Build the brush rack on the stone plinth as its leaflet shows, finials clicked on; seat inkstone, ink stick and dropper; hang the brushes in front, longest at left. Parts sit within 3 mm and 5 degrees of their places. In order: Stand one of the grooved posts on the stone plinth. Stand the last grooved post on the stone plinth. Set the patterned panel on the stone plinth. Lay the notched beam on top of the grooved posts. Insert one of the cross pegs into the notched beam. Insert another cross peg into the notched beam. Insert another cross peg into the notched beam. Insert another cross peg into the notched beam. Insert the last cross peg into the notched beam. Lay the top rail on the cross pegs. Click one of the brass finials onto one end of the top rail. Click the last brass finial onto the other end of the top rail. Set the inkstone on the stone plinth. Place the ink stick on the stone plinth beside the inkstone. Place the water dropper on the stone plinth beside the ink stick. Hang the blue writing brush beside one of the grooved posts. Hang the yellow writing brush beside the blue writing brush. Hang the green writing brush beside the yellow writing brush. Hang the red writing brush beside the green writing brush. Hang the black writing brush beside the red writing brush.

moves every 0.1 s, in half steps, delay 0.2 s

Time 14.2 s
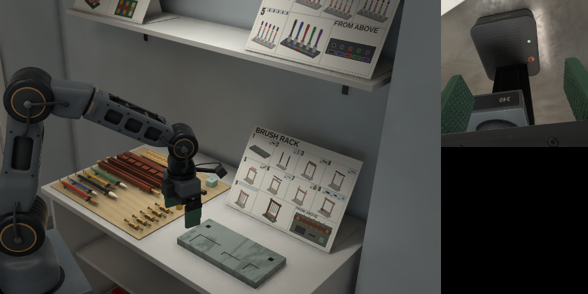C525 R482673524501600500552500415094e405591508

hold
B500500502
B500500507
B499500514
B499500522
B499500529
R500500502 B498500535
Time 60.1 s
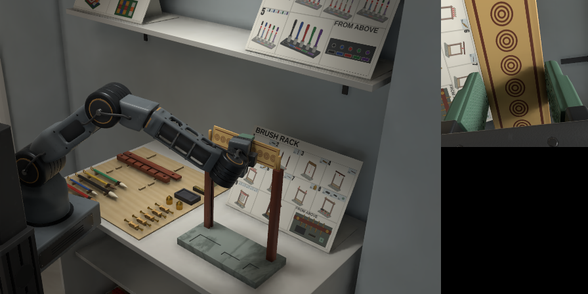C525 R523655584531512594507401510059e434617563

R497504496512500488500
hold
R500500500502500500500
hold
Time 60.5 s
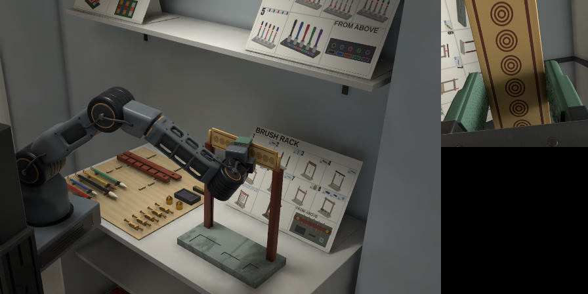C525 R523656584531501595499400501059e436619562

hold
hold
R498516500
R498534500
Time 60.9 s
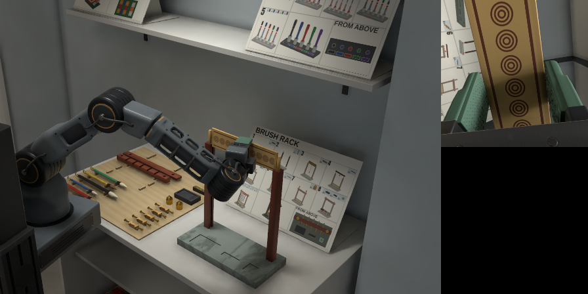C525 R523656584531500595500400500059e436619562

R500556500
R500570500
R500578500
R500578500
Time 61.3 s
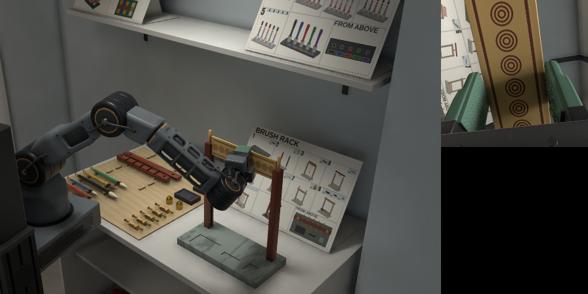C525 R522667584531500595500400500059e439624561

R500580500
R500580500
R500580500
R500580500
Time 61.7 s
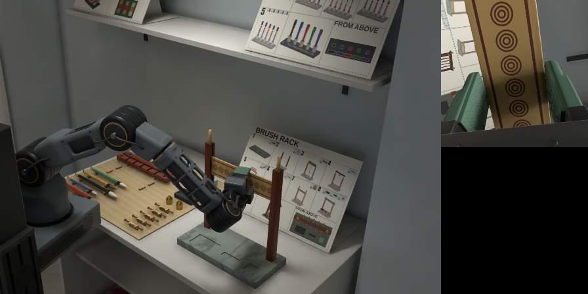C525 R523684584531500595499400500059e444633559

R498580500
R498580500
R500578500
R500578500498500500500
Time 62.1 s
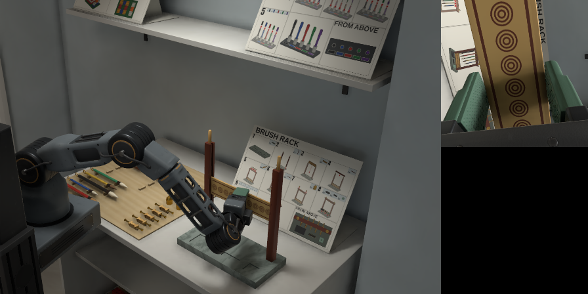C525 R523701584531500595500400500059e448645557

R500578500
R500574500
R500558500
R500540500
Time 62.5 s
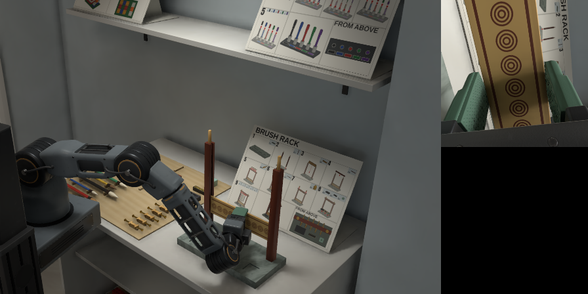C525 R523718584530501595500400501059e451658556

R500520500
hold
hold
R500498500500500500510
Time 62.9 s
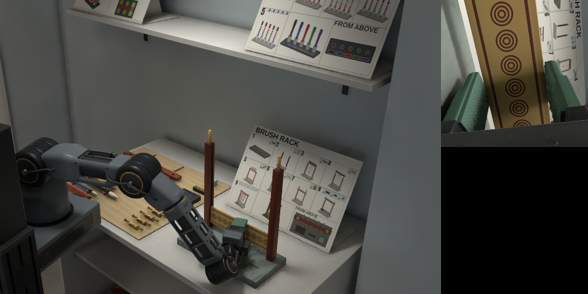C525 R523723584531501595500400501059e451663556

R500500500500500500508
hold
hold
hold
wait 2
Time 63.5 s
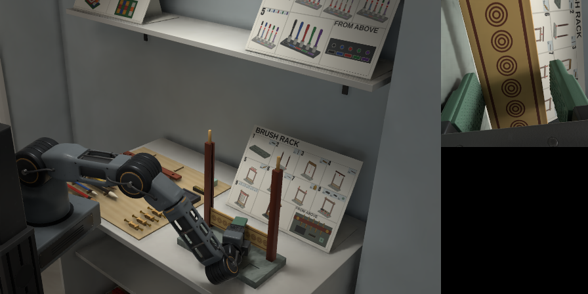C525 R523723584531501595500400501067e451663556

R500500500497500505500
R502502502491500509500
R503502504486500512500
R503504506484500513500
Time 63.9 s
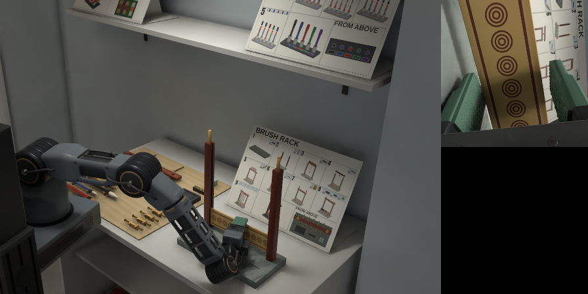C525 R523724584531503595502400503067e451663556

R500504502484500515500
R500502498486500512500
R493502491
R488500486498500502500
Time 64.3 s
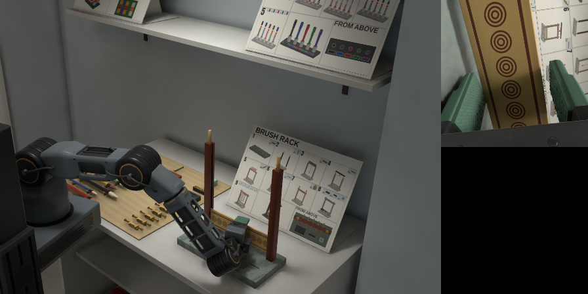C525 R523724584530519594513402515067e451657557

R490500489
R495500497
hold
hold
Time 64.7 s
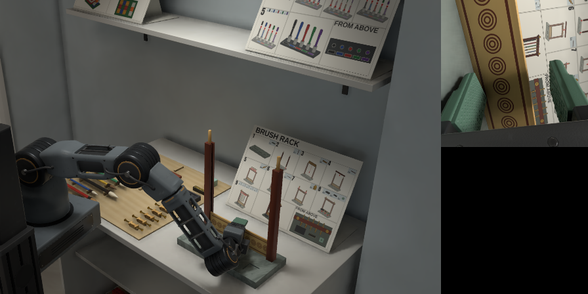C525 R521724582530520594514402516067e450655556

hold
R488490490498500500468
R473478484498504500500
R448468488494512501500
R426466503488520504500
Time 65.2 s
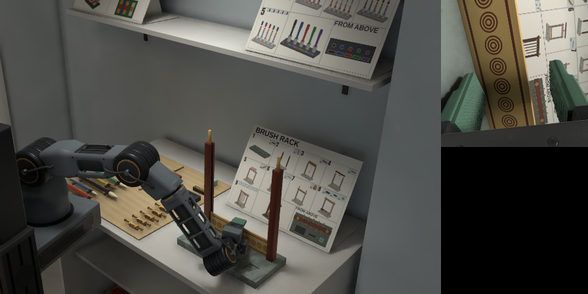C525 R520723581530520593514402517067e450654556

R413466525483522507500
R409468542481520507500
R411472558477514507500
R415476567475512510500
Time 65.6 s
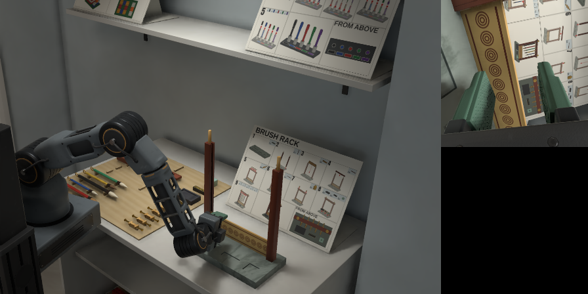C525 R504716583542529586520405523042e443633556

R418482575473508512500
R423488580473506512500
R426492586471504512500
R430498587470502515500
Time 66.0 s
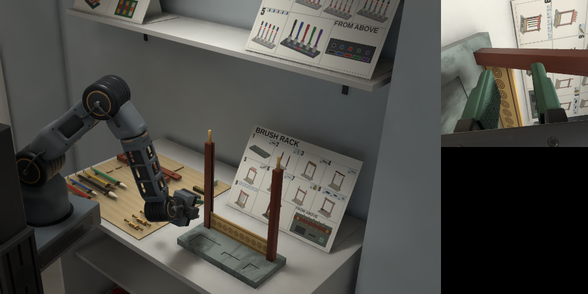C525 R484712600547550573530413540035e429609571

R436502588468502515500
R443506591468502515500
R448508597470502515500
R454510600470504515500
